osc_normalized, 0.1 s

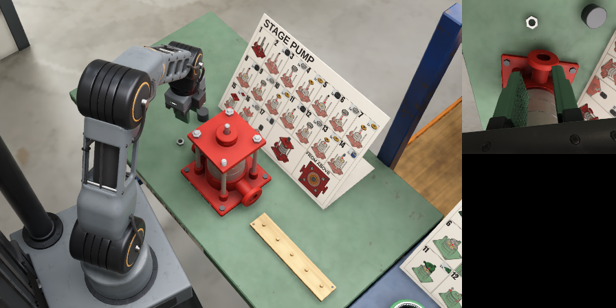R 358 277 155, 0 1 -100, 86 51 1, 29. Base. Camera 45 -479 1254, 27 46 -85, 88 -48 2

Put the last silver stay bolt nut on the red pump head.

[-0.027, 0.028, -0.147, 0.004, 0.003, 0.013, 0.38, 0.000, 0.000, 0.000]
